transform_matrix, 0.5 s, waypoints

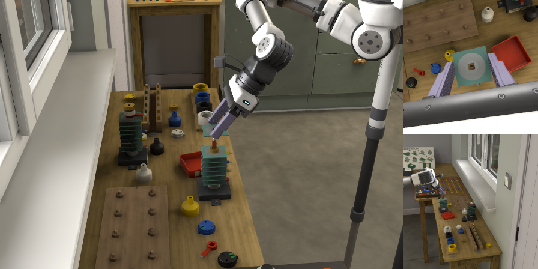R 677 176 186, 58 -1 -81, -1 -100 0, 57. Base. Camera 795 1219 737, -7 -87 -48, -100 8 0
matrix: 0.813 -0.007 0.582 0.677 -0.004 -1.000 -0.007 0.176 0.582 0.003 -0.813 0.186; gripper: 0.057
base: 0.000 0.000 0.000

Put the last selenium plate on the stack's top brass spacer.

matrix: 0.813 -0.007 0.582 0.679 -0.004 -1.000 -0.006 0.177 0.582 0.003 -0.813 0.166; gripper: 0.049
